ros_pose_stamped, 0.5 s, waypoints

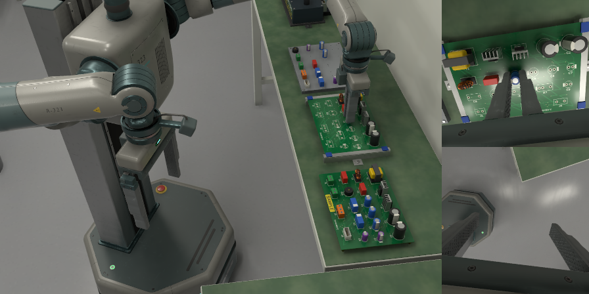R 386 -463 267, 0 0 -100, 0 -100 0, 128. L 650 144 45, 0 0 -100, 45 -90 0, 15. Base. Camera 805 -1031 1039, -32 65 -69, 93 37 -7
right_pose: {position: {x: 0.3862, y: -0.4627, z: 0.2666}, orientation: {x: -1.000, y: 0.000, z: 0.001, w: 0.001}}
right_gripper: {position: 0.1280}
left_pose: {position: {x: 0.6504, y: 0.1442, z: 0.0452}, orientation: {x: 0.973, y: 0.229, z: 0.000, w: 0.000}}
left_gripper: {position: 0.0147}
base: {forward: 0.0000, left: 0.0000, turn_left: 0.000}

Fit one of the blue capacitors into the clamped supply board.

right_pose: {position: {x: 0.3864, y: -0.4625, z: 0.2665}, orientation: {x: -1.000, y: 0.000, z: 0.001, w: 0.001}}
left_pose: {position: {x: 0.6504, y: 0.1442, z: 0.0432}, orientation: {x: 0.974, y: 0.228, z: 0.000, w: 0.000}}
left_gripper: {position: 0.0247}
base: {forward: -0.0006, left: -0.0004, turn_left: 0.000}
